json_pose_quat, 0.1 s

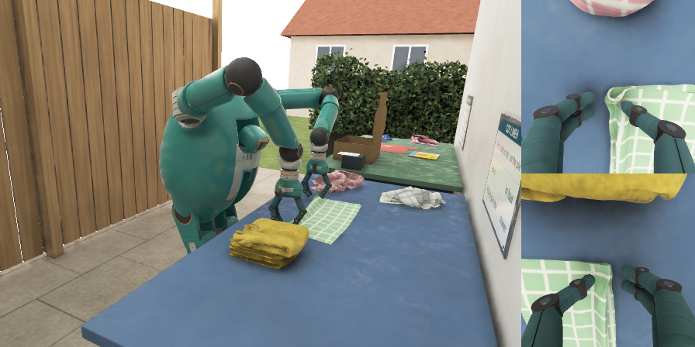R 369 -168 848, 1 1 -100, -100 0 -1, 36, tips 0 -27 146, 12 26 147, -12 26 147. L 353 174 845, 2 1 -100, 100 -1 2, 36, tips 0 27 145, 12 -26 147, -12 -26 146. Base. Camera 761 -1164 1290, -43 87 -26, 89 45 4
{"right": {"position": [0.369, -0.168, 0.848], "rotation": [0.005, -0.706, 0.709, -0.001], "gripper": 0.036, "thumb": [0.000, -0.027, 0.146], "index": [0.012, 0.026, 0.147], "middle": [-0.012, 0.026, 0.147]}, "left": {"position": [0.353, 0.174, 0.845], "rotation": [0.000, 0.712, 0.702, 0.011], "gripper": 0.036, "thumb": [0.000, 0.027, 0.145], "index": [0.012, -0.026, 0.147], "middle": [-0.012, -0.026, 0.146]}, "base": [0.000, 0.000, 0.000]}

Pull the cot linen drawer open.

{"right": {"position": [0.364, -0.168, 0.848], "gripper": 0.037, "thumb": [0.000, -0.028, 0.146]}, "left": {"position": [0.348, 0.174, 0.844], "thumb": [0.000, 0.028, 0.145], "index": [0.012, -0.027, 0.146], "middle": [-0.012, -0.027, 0.146]}}
